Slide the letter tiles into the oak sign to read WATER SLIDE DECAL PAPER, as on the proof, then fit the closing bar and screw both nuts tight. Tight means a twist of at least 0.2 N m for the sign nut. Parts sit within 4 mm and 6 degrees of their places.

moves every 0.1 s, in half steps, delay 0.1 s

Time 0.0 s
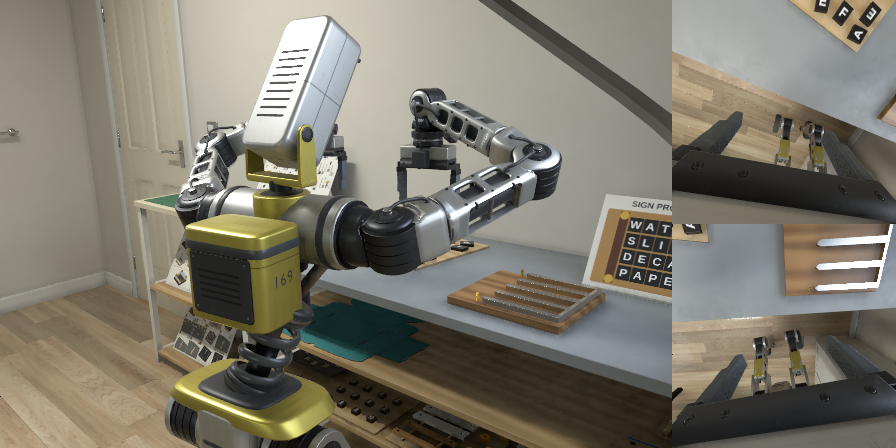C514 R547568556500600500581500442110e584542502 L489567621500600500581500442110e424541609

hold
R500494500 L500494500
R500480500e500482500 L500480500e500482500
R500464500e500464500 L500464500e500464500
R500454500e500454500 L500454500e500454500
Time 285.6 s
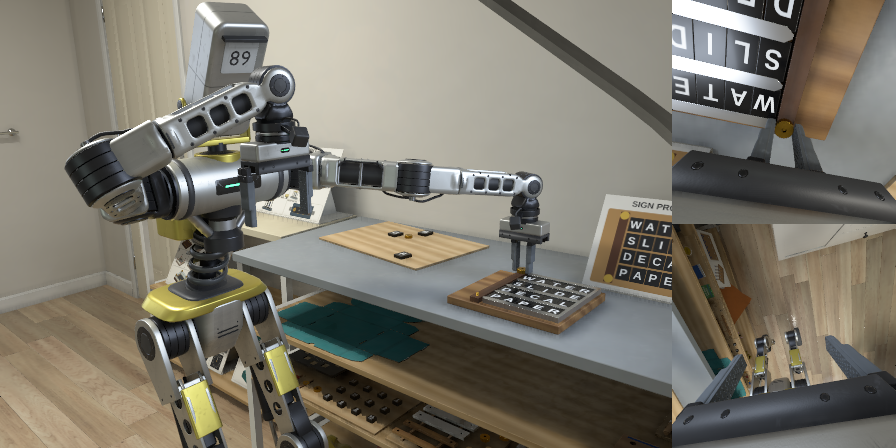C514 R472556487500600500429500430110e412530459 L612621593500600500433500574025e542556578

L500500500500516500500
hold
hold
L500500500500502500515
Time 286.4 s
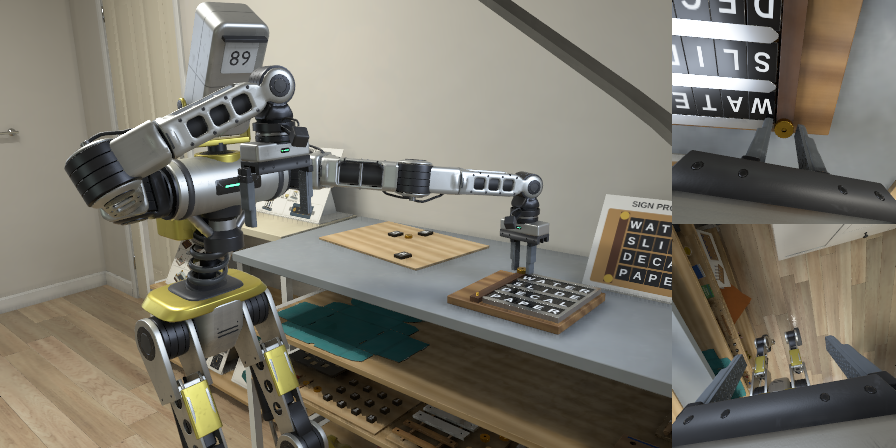C514 R472556487500600500429500430110e412530459 L612621593500600500442500581032e542556578

L500482500
L500466500
L500458500
L498462499
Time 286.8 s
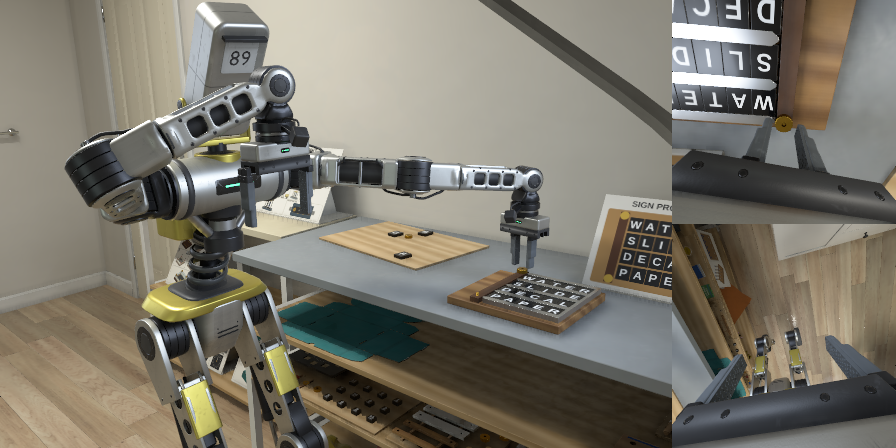C514 R472556487500600500429500430110e412530459 L612615593500600500442500581032e542553578

L498476499
L500492500
hold
hold
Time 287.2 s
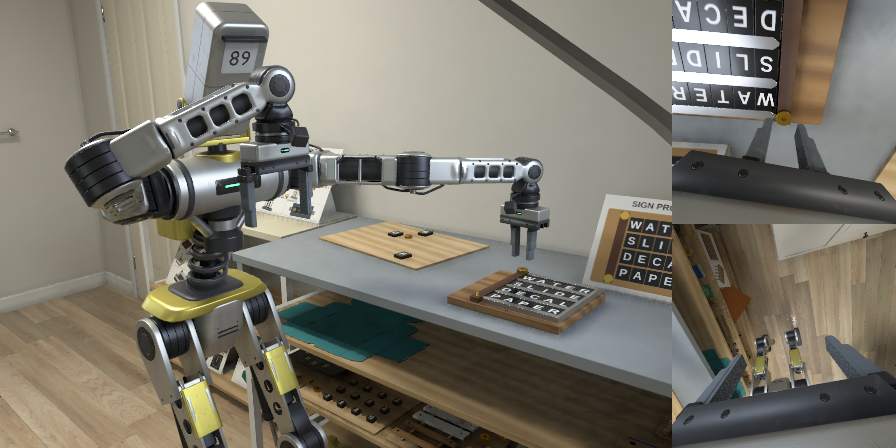C514 R472556487500600500429500430110e412530459 L612612593500600500442500582032e542552577

L500500500 B499500500
B490500500
B476500500
B461500499
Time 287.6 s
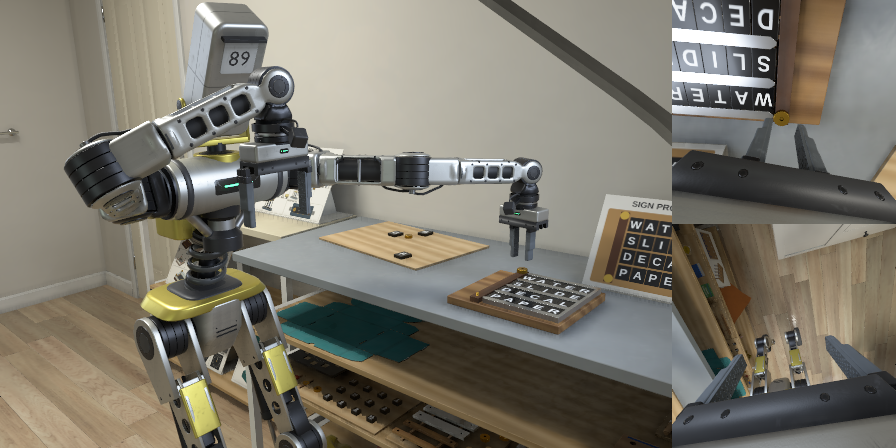C514 R471557488500600500429500430110e411530460 L611612594500600500442500582032e541552578

B453500499
B453500499
B463500500
B479500500
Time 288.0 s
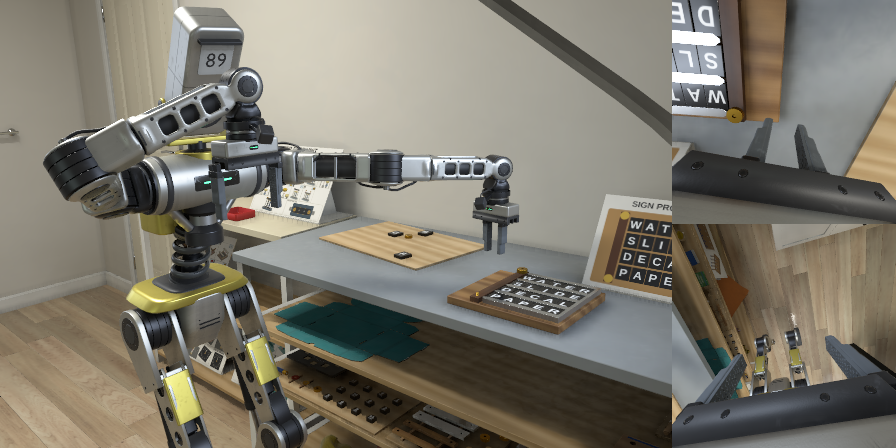C514 R455556504500600500429500430110e395530476 L595612609500600500442500582032e525552593

hold
hold
hold
hold
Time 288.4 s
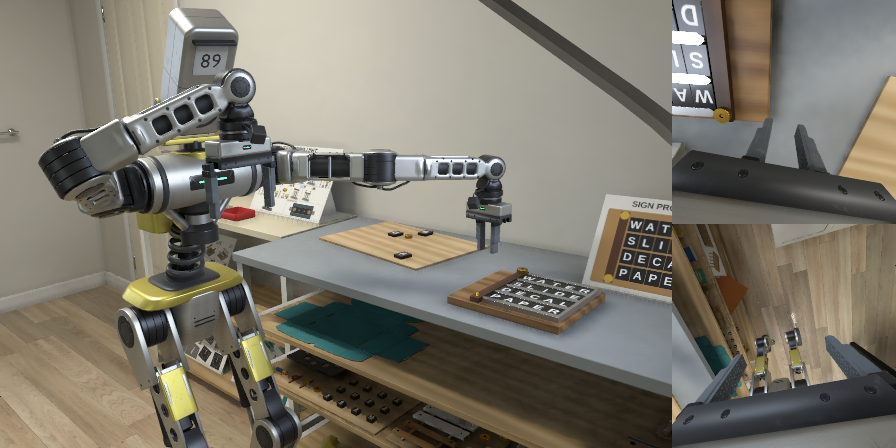C514 R454556504500600500429500430110e394530477 L595612610500600500442500582032e524552594

hold
hold
hold
L497500510500496500500
L491500522500490500500
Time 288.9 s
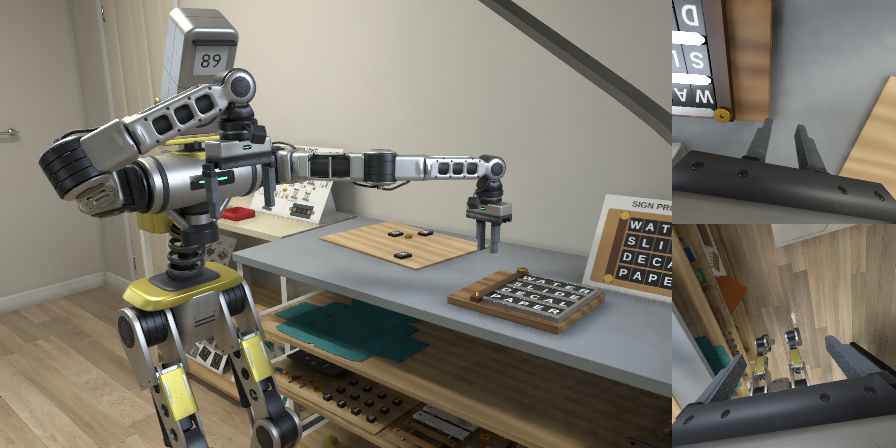C514 R454556504500600500429500430110e394530477 L594612610500600500442500582032e524552594

L479500552500478500500
L467500584500466500500
L457500608500458500500
L452500617500452500500e507488517
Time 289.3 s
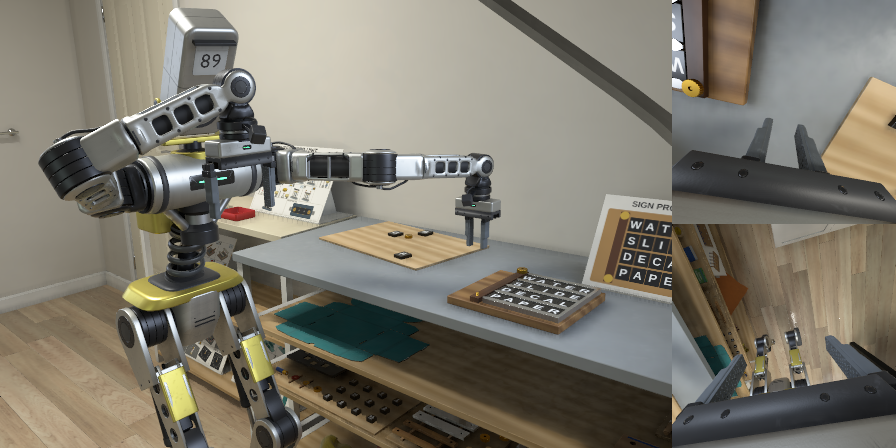C514 R454556504500600500429500430110e394530477 L588612627500600500425500566032e524551594

L451500621500450500500
L452500623500450500500
L451500625502450501500
L450500623501450503500
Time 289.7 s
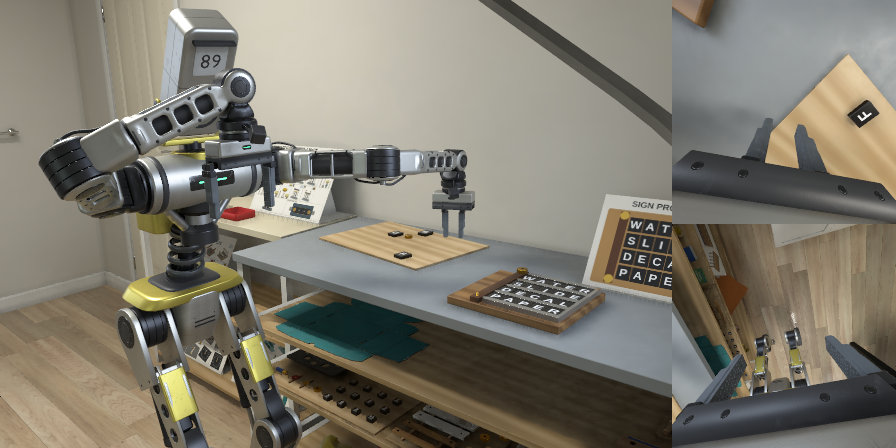C514 R454556504500600500429500430110e394530477 L577612653501600500406501533032e527550602

L451500621499450502500e516496568
L452500623500450500500
L450500623502450501500
L450500623502450501500
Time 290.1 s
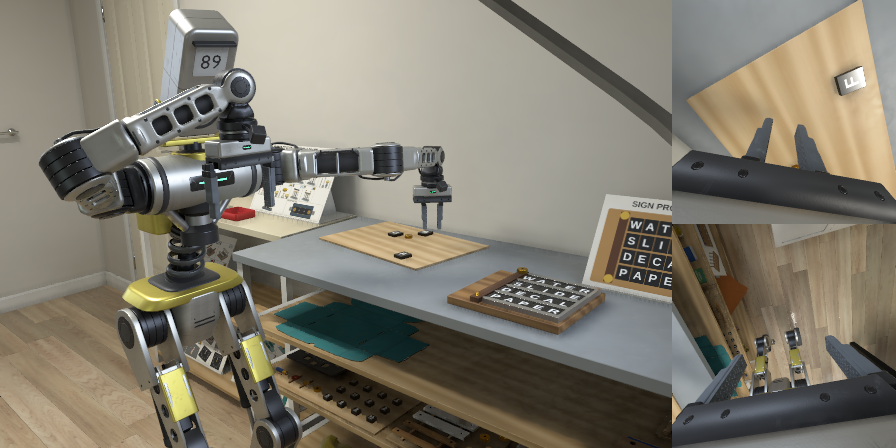C514 R454556504500600500429500430110e394530477 L568612676500600499400500501032e530550614

L453504619500452500500
L456510612500454500500
L465530588500464500500
L477546560502476501500
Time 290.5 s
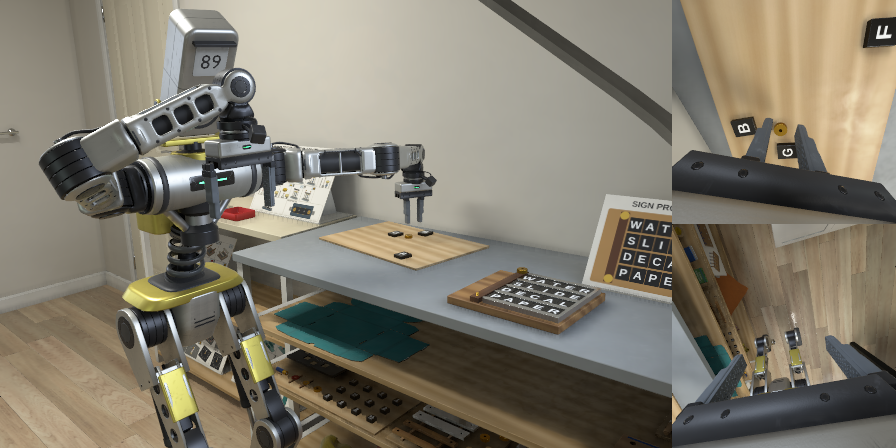C514 R454556504500600500429500430110e394530477 L558614701500600499406499466032e530552633

L488542530503488499500e495510528
L497528510
L500512500
hold
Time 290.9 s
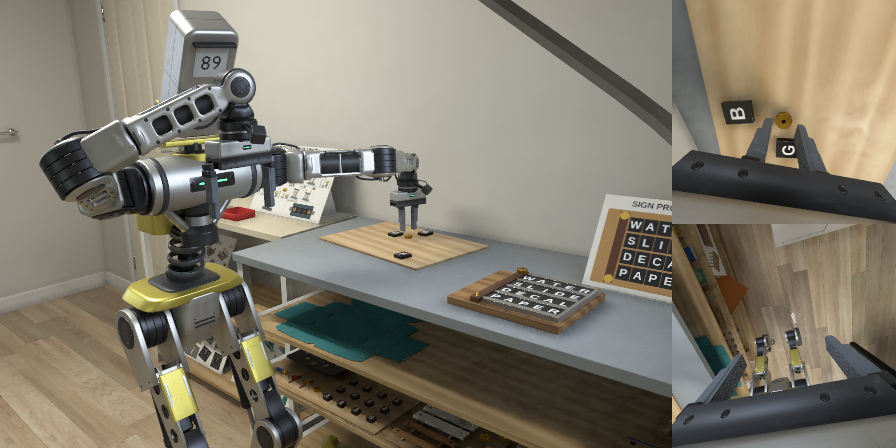C514 R454556504500600500429500430110e394530477 L556622707500600500409500459032e528555641

hold
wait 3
L501502498
hold
hold
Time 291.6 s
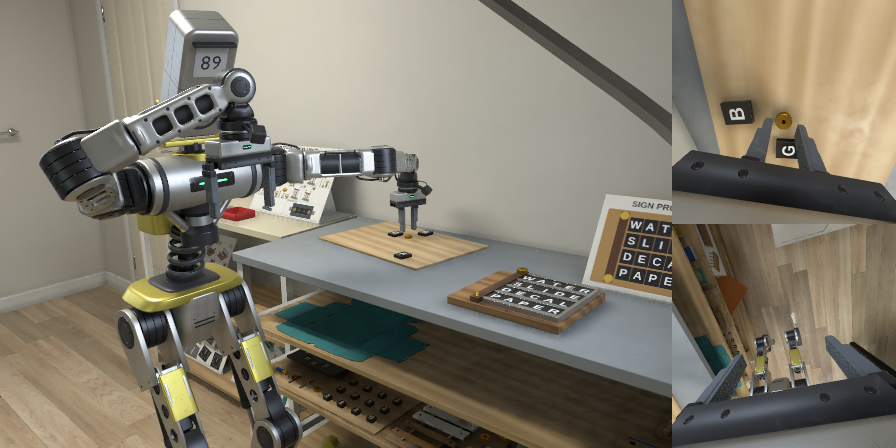C514 R454556504500600500429500430110e394530477 L556622707500600500409500459032e528555641

hold
L502510501
L502520501
L502524501
L500524500
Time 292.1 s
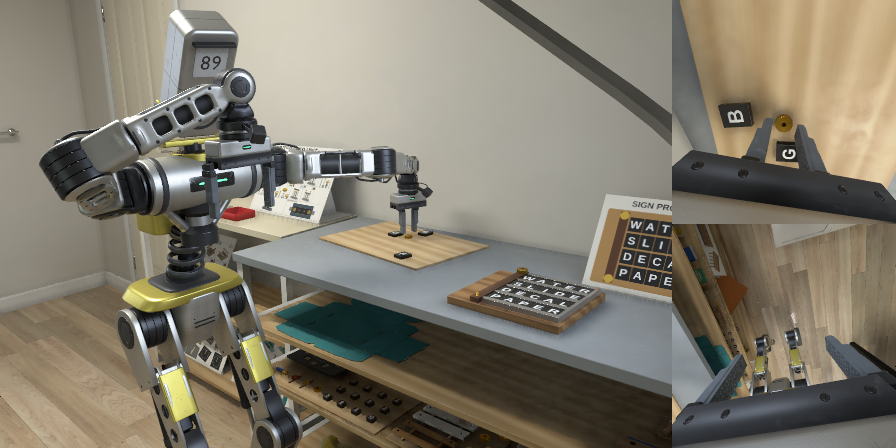C514 R454556504500600500429500430110e394530477 L556625707500600500409500459032e528557641

hold
L500504500
hold
hold
L500500500499500502484
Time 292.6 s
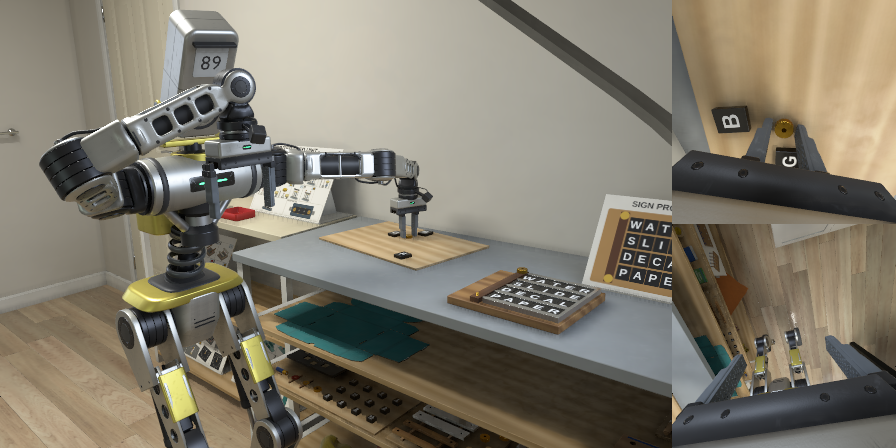C514 R454556504500600500429500430110e394530477 L556627707500600500409500459032e528557642

hold
hold
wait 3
L500492500
L500480500
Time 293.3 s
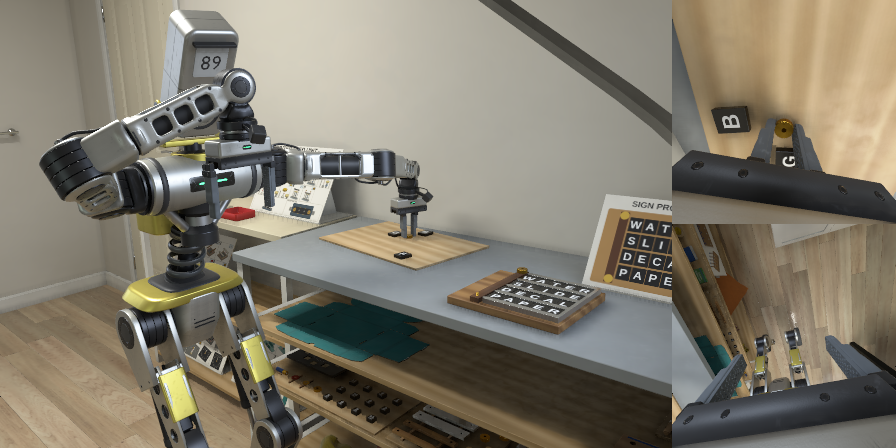C514 R454556504500600500429500430110e394530477 L556626707499600500409500459025e528557642

L500456500
L500430500
L501432490500492500500
L503458472500480500500
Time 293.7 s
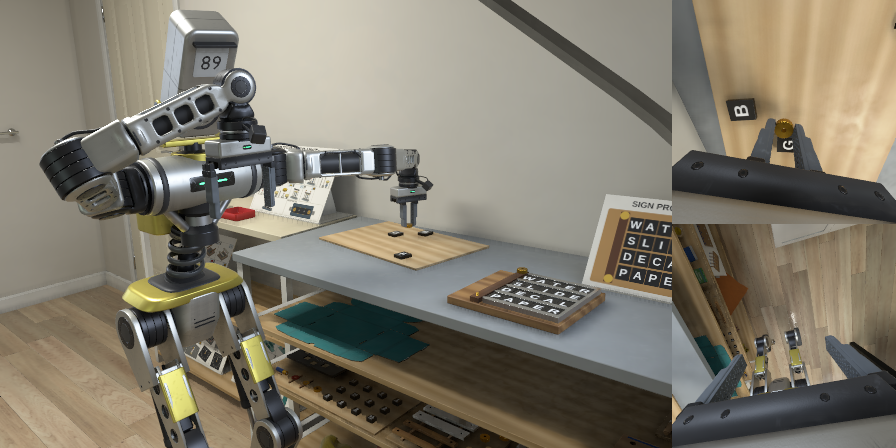C514 R454556504500600500429500430110e394530477 L556616707500600500409500458025e528554641

L509482440500462500500
L514494404500438500500
L516498377500420500500e504492384
L516500366499412502500e494492381
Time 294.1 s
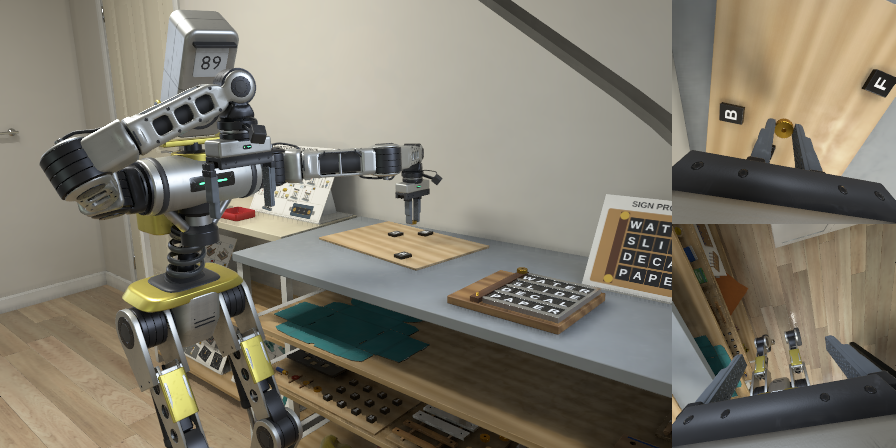C514 R454556504500600500429500430110e394530477 L558612691500600500430501429025e530552628

L516500364497410501500e483494383
L518502365498408499500e475500389
L518500365500408500500e468498397
L516500364499408502500e462498404
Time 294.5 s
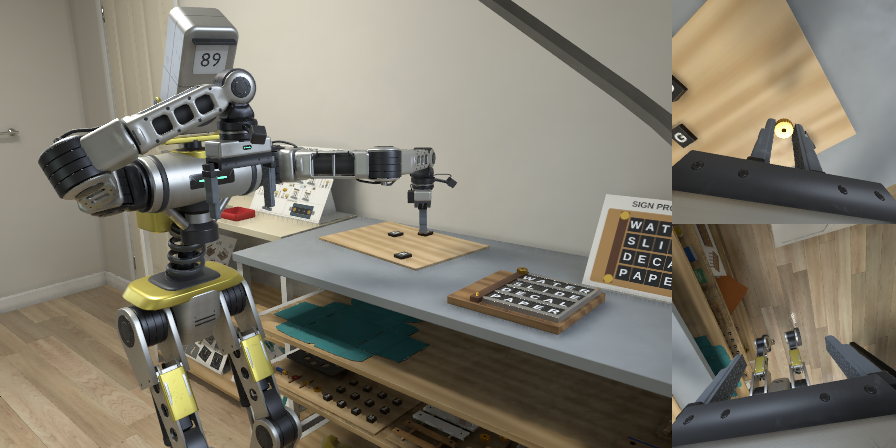C514 R454556504500600500429500430110e394530477 L562612658500600501498501400025e525551596

L517500363497408501500e457498413
L518500365498408499500e452498420
L518500365500408500500e450498427
L518498365500408500500
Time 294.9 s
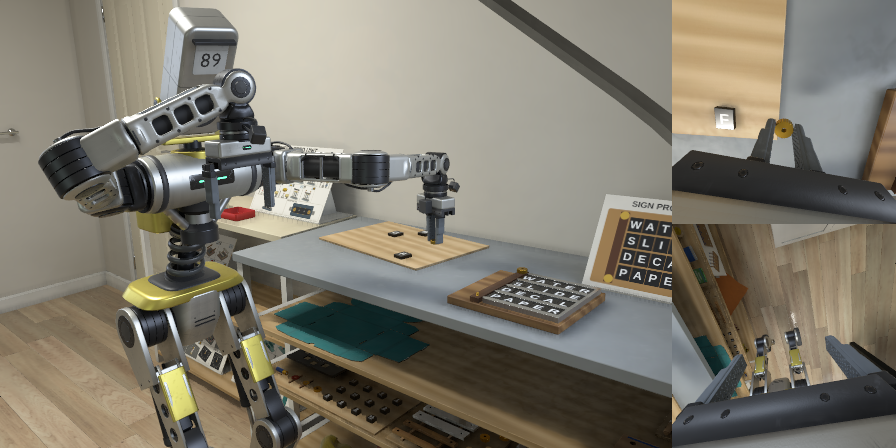C514 R454557504500600500429500430110e394530477 L566612629500600500561500421025e515551578

L517498363500408500500
L516500364498408499500
L518500365498408499500
L517500369498410499500
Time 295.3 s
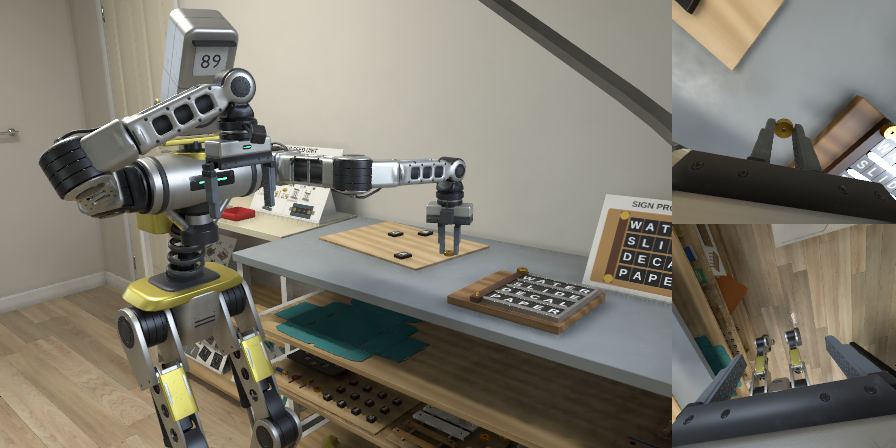C514 R454556504500600500429500430110e394530477 L569612603500600500595500469025e507551570

L516500371500412500500e477500480
L516500371500412500500e485500487
L518500373498414499500e495500496
L515502381498418499500e505504504
